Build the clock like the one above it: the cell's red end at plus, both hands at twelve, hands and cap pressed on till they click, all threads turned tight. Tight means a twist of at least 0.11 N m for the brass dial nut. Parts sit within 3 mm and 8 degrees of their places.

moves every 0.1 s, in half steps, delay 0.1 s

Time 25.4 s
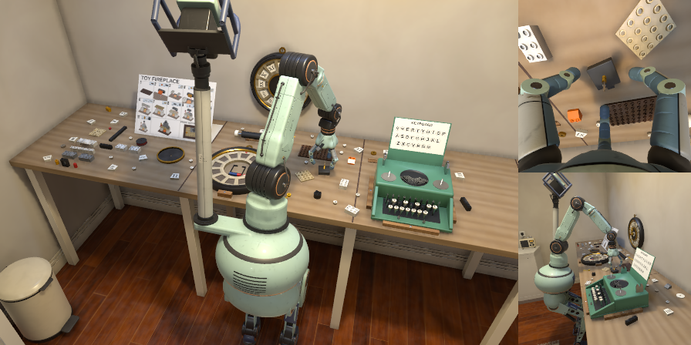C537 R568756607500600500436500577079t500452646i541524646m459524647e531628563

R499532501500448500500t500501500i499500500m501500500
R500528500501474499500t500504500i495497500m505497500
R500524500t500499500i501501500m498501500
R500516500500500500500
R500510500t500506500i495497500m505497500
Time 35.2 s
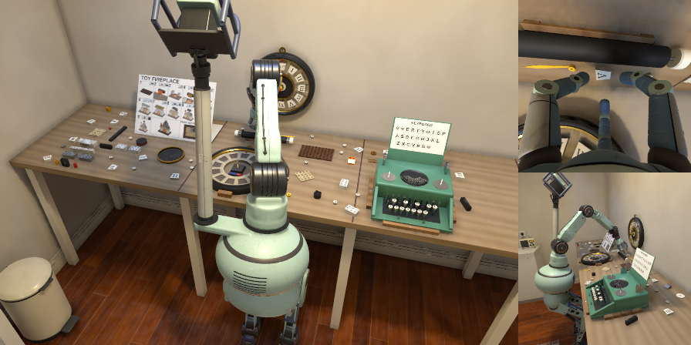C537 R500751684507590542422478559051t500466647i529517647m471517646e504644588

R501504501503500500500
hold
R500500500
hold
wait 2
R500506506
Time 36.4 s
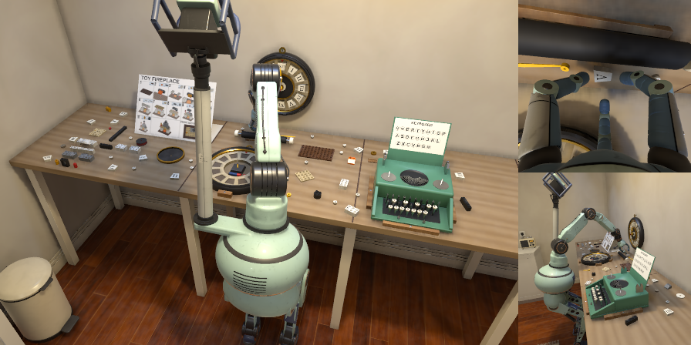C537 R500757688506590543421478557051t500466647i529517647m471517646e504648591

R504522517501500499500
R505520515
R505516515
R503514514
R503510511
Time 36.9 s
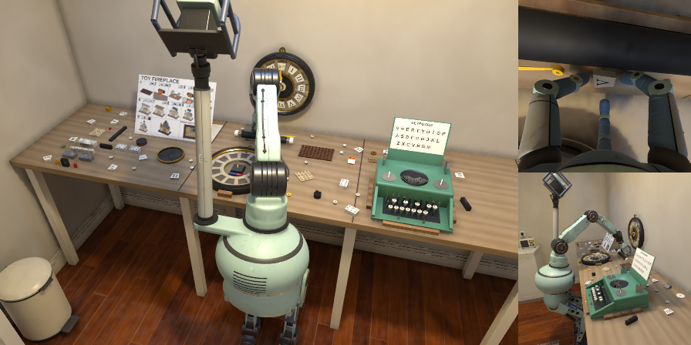C537 R502763693506590544421478557051t500466647i529517647m471517646e504655596

R502506507
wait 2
R501502501
Rt500512500i490494500m510494500
hold
Rt500512500i489494500m510494500
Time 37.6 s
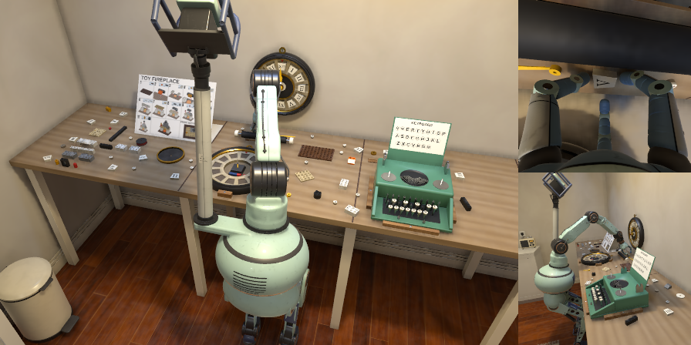C537 R502764694507590544420478557042t500472647i526515647m475515647e504656597

Rt500501499i498499499m503499499
Rt500503498i495495497m502499498
Rt500506497i492491495m505497497
Rt500507497i493492496
Rt500508497i493492496m505497498
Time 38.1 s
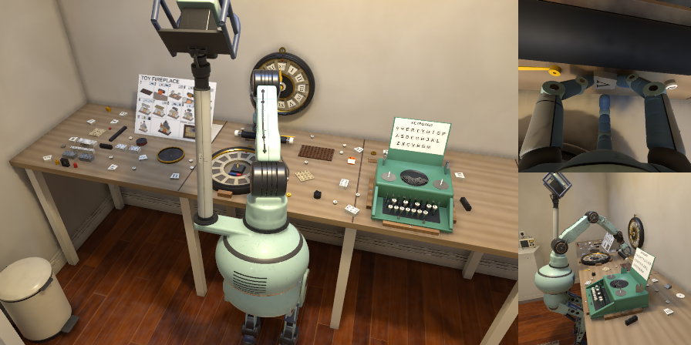C537 R502764694506590544420478557032t500474647i522515647m482510645e504656597

Ri493492497
hold
Ri494491497
R500498500t500510497i490489495m503498499
R499494499t500511496i490488494m504498498
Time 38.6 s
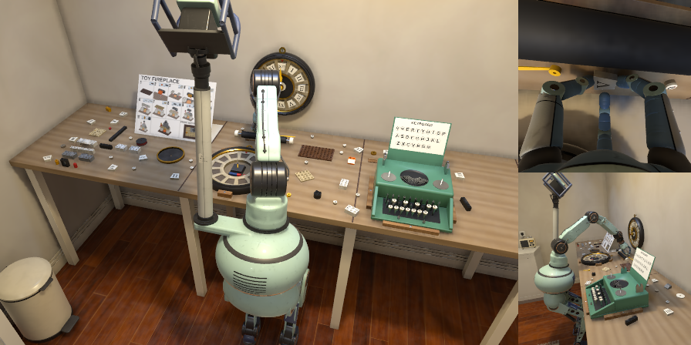C537 R502764694506590544421478557028t500475646i522515646m487508643e504656597

R498488496
R498484493
R497478489
R495472485
R495466479
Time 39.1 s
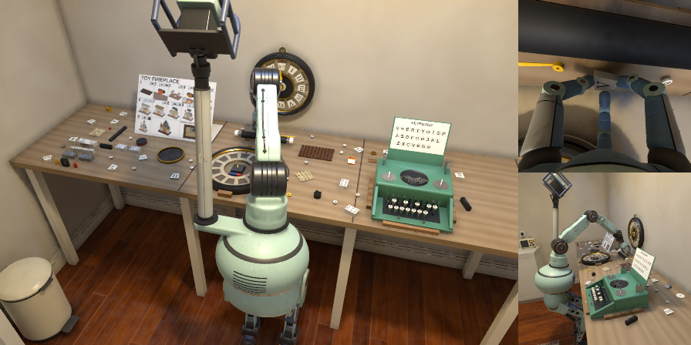C537 R501759692506590544421478557025t500476646i521515646m490506641e504651594

R495464470499504501500i491487495
R500462462499512501500
R511466450499526499500
R523472442499538499500
R533482441499546501500
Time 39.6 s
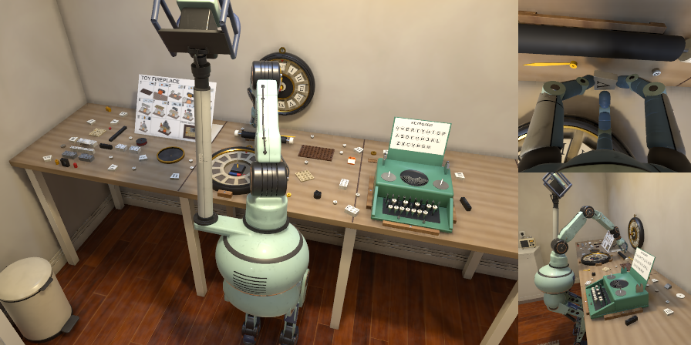C537 R502751683511590543427478564025t500476646i521515646m490506641e504643587

R539490438499550501500
R541496437500552500500
R543500439500554500500i491486495
R541504440499554501500
R541506440497552500500
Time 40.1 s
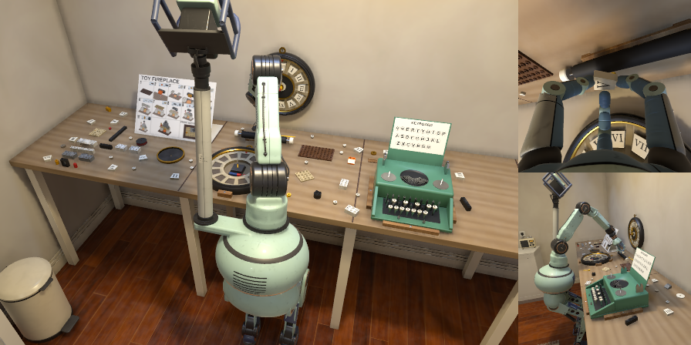C537 R513748666528590534463478590025t500476646i521515646m490506641e504635579

R543510439499552499500
R541516440500552500500
R540524445500548500500
R533534452499540499500
R524544465499528499500
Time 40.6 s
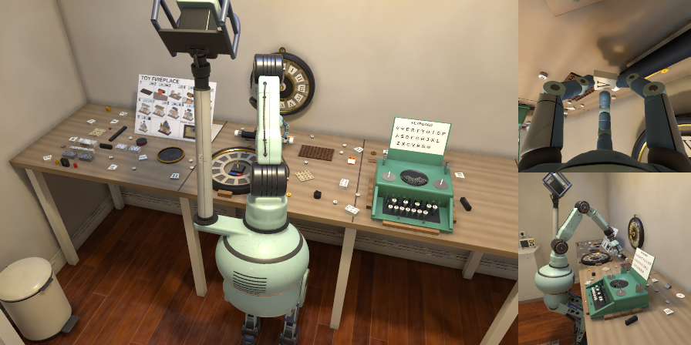C537 R526752648541590515512478597025t500476646i522514647m490506641e506634578

R513542480500516500500
R507532490
R503518494500502500500
hold
hold
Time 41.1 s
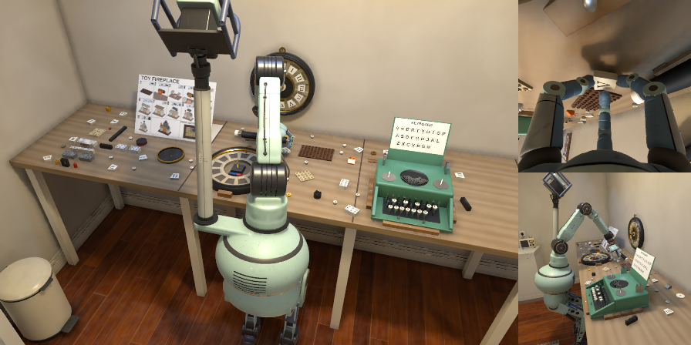C537 R529760644543590511522478595025t500476646i522514647m490506641e507637581

hold
Ri491485494
hold
hold
R500504500t500509497i492488495m498501501
R500508500t500508497i493489496m497501502
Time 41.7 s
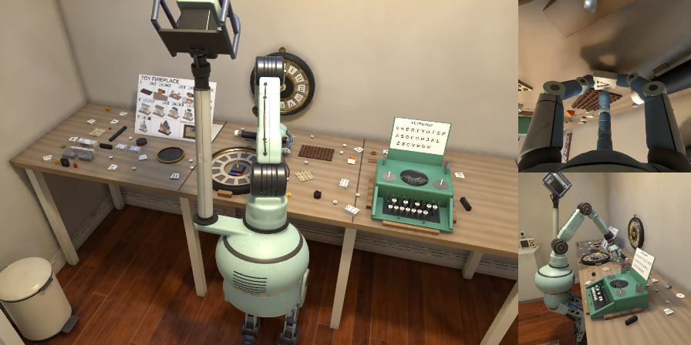C537 R528760644543590511522478595025t500475646i523514647m490506641e507637581

R500512500i493490496m497502502
R500512500t500507497m497502501
R500512500i494491497m498501501
R500508500t500505498i495493498
R500504500t500502499i498498499m501500500
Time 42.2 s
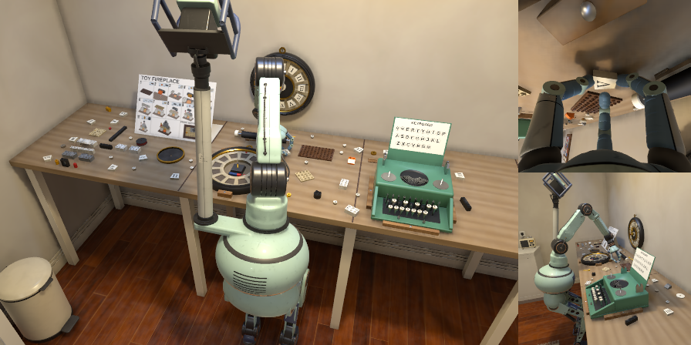C537 R528763644543590511522478595028t500475646i523514647m487508643e507639583

Rt500499500i501500500m500500499
Rt500497500i503501500m498501500
Rt500495500i504502500m496502500
Rt500491500i508503499m488507502
Rt500490501i508503500m488507503
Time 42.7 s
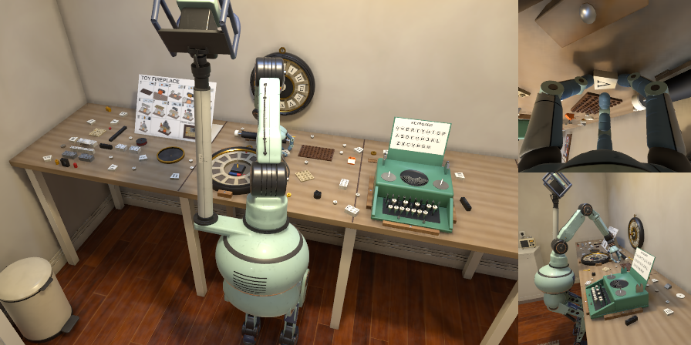C537 R528764644543590511522478595034t500473646i525516647m485509643e507639583

Rt500491501i508503500m489506503
Rt500489501i509503500m491505502
R500498500t500489501i508503500
R500492500t500490501i507502500
R500482500500504503500t500493501i503501500m498501500
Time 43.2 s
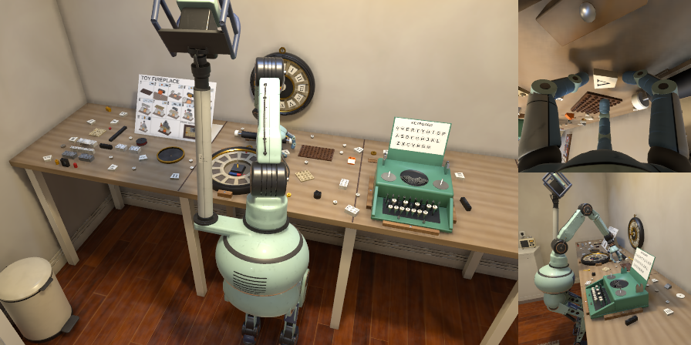C537 R528763644542590511522478595060t500461646i536520646m471517647e507638583

R500476500502508507500t500502500i496498500
R500476503505512513500t500506500i494498501
R502482504508518518500
R503488506507524522500t500504500
R502490504505528524500
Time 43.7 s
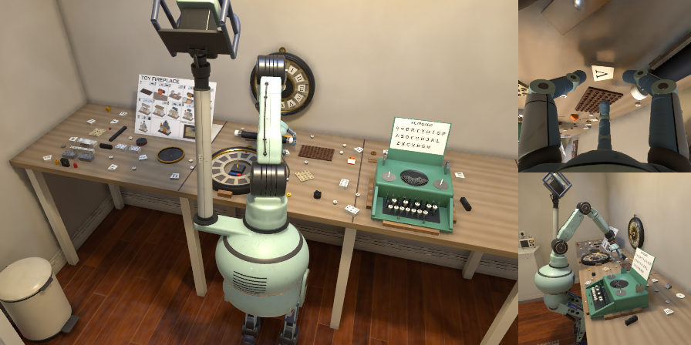C537 R528758644534594510536478591057t500463647i532519647m469518647e509635579

R500492506505528527500
R500492506504528525500
R502492507502528524500
R500492506502530524500
R502492504501528523500
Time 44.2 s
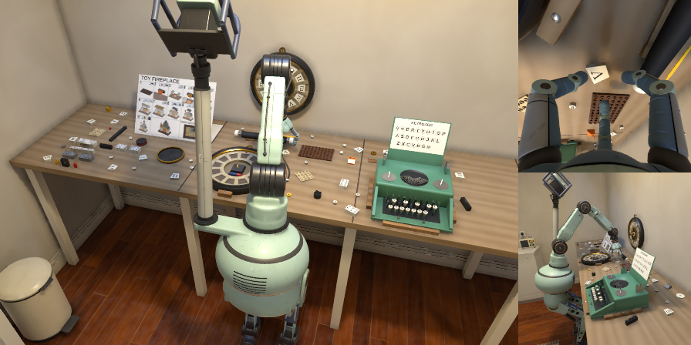C537 R528756646514599507563486577056t500464647i531518647m469518647e514635578

R502492504501524523500
R500496503499518518500
R501498501498512511500
R500498500499506504500
hold
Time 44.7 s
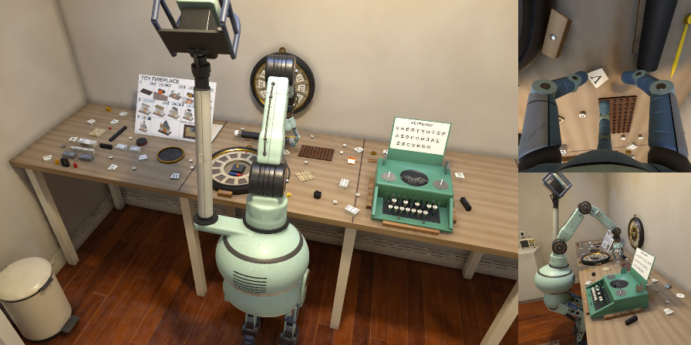C537 R527754647499600505577497564056t500464647i531518647m469518647e517635578

hold
hold
hold
R500510500t500503499i496498499m503498499
R499518501t500506499i492495498m507496498
R497530500500498500500t500502499i497498499m502499499
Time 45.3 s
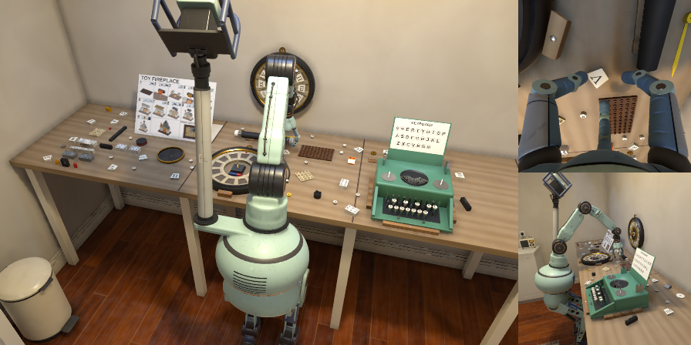C537 R527755647499600505577497564055t500464647i531518647m470518646e517636578

R496536502t500505499i494496498m506497499
R497536500t500498501i503502501m497502502
R499530501m497502501
R499520499m496502501
R500512500
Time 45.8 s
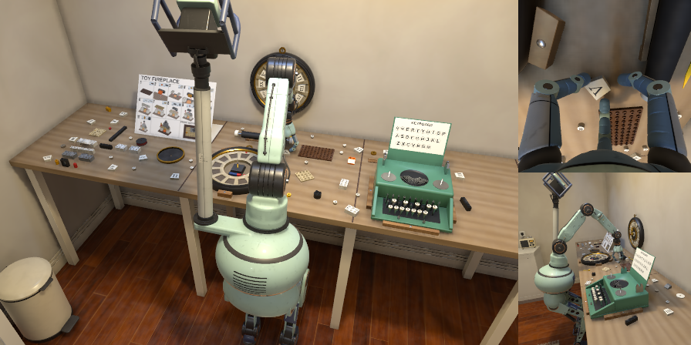C537 R527763647499600505576497565048t500467646i527516646m473516646e517640582

hold
hold
Rt500506500i495497500m505497500
Rt500512500i490494500m510494500
Rt500512500i490494500m510494500
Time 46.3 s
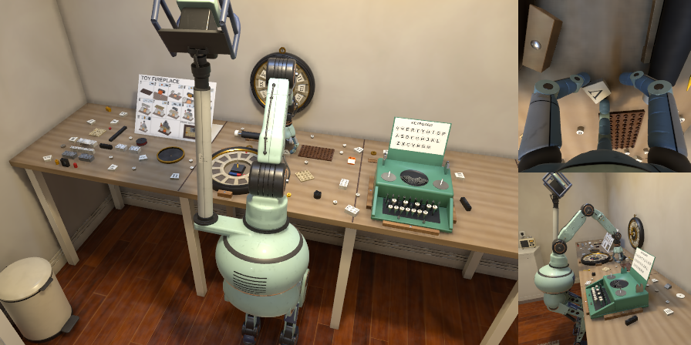C537 R527765647499600505576497565042t500471647i525515647m474515647e517640583

Rt500513500i490494500m510494500
Rt500502499i499499499m502497499
Rt500505497i497498497m506494496
Ri498499497m507492495
Rt500509497i494497498m509491496
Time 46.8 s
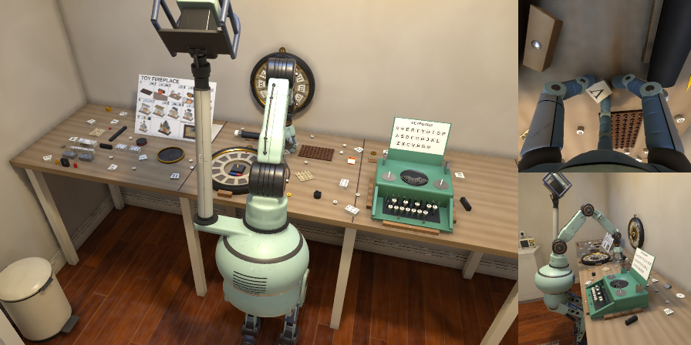C537 R527765647499600505576497565032t500475647i518510645m478515647e517640583

hold
hold
hold
R500490500
R500478500
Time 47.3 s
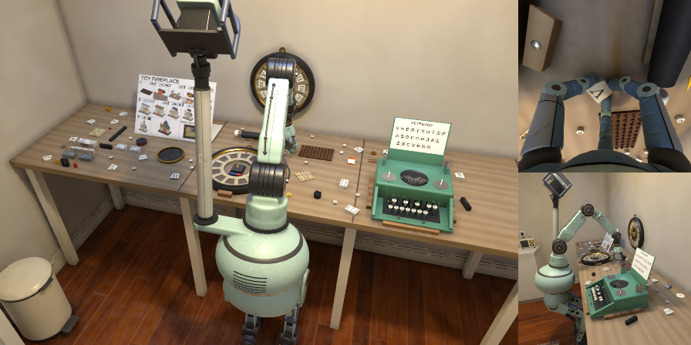C537 R527764647499600505576497565028t500476647i513508644m478516647e517640583

R500460500m507489496
R500448500
R499446499497500500500
R499454499493500499500
R501470501493500499500
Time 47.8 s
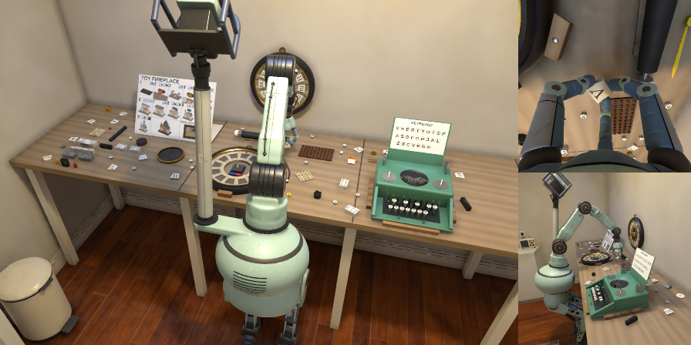C537 R526753647499600504576498565028t500476647i513508644m478515647e516635578

R500486503493500499500
R500496500
hold
R500500500
hold
B499499500
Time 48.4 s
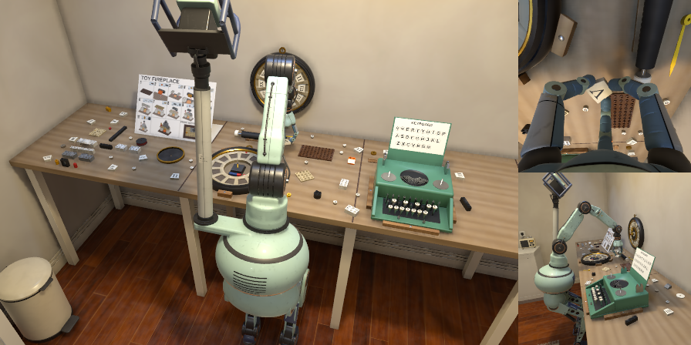C537 R527750647500600500576500565028t500476647i513508644m478515647e516635578

B491496500
B480492500
B473488500
B475489500
hold
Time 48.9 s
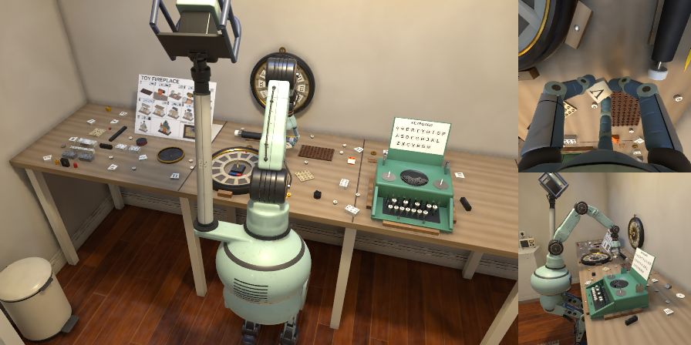C537 R528749636500600500576500565028t500476647i513508644m478515647e517635567

hold
Rm506489497
hold
hold
hold
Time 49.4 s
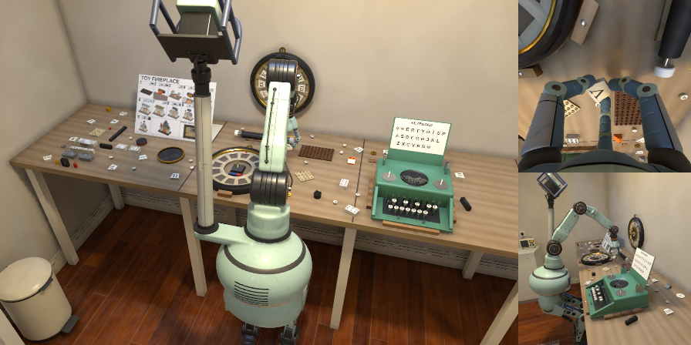C537 R528750636500600500576500565028t500476647i513508644m477515647e517635567

hold
R487498488
R469494469
R444490446503500500500
R425488428
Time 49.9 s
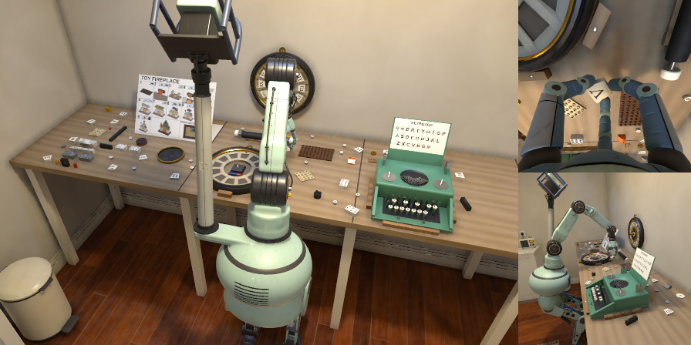C537 R521749630500600501576499565028t500476647i512508644m477515647e515631562

R412484416501498501500
R406484410501498501500
R404484409501500501500
R406486410501500501500
R407496412m508490496
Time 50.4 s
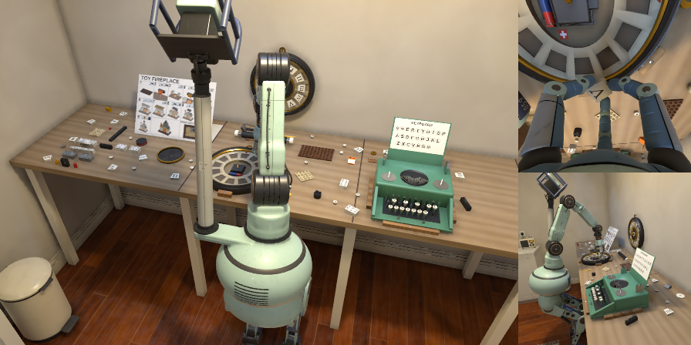C537 R497745606501600504576497565028t500476647i512508644m477515647e508620544

R410508414500498503500
R422528425502498504500
R438544440
R459546462
R479538481
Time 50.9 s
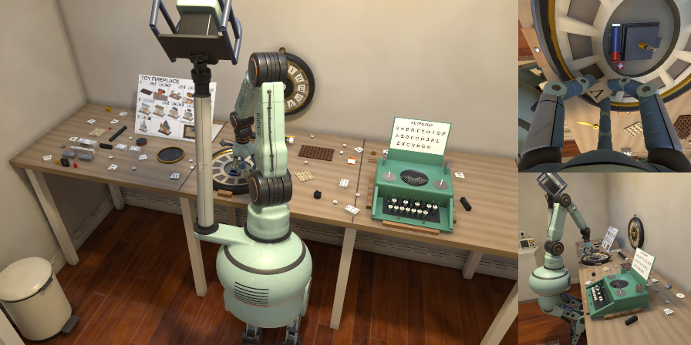C537 R480751588500600505575497566028t500476647i512508644m477515647e505618539

R493526493
R497516497
R500506500
hold
hold
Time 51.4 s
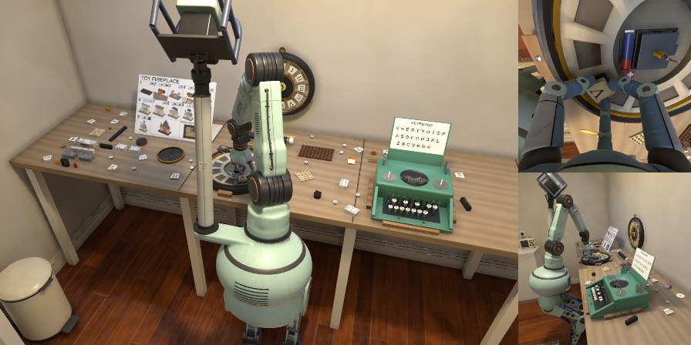C537 R478756587499600505575498566028t500476647i512508644m477515647e502620544

hold
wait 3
R497504503494498497500i501500500
R496508504487496496500t500507498i502501501m508491497
R496510504484496496500m507491497
R497510503486496498500t500506498i502501501
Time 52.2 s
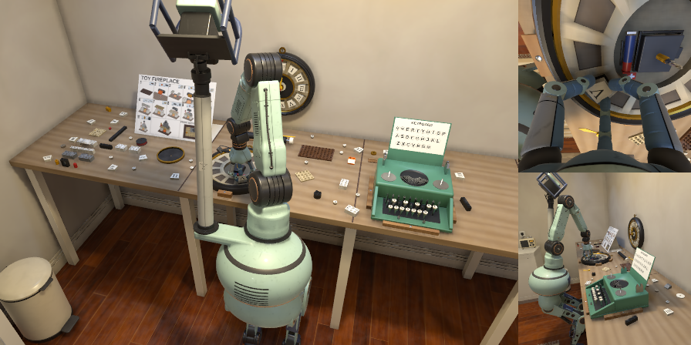C537 R478757587501600499574500567029t500475647i513508644m477515648e501621546

R499510501490496499500m507492497
R500508500
R500506503
R499504504m506492497
R497502506503500500500
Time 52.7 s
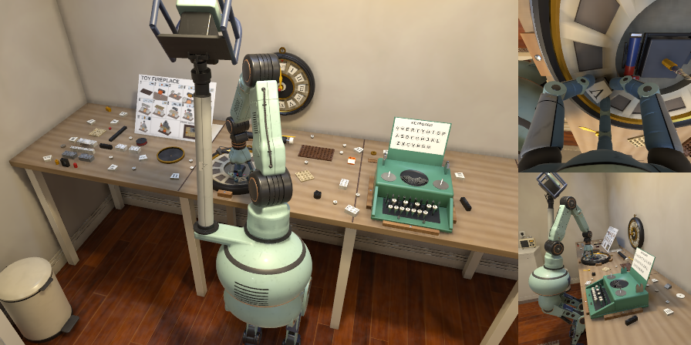C537 R477759588502600493573504569030t500475648i515509645m477514647e499624551

R499502504504500501500t500505498m505494498
R500502503t500502499m502498499
Rt500499500i501501500m499501500
Rt500497500i503502500m497502500
Rt500495500i505503500m495502500
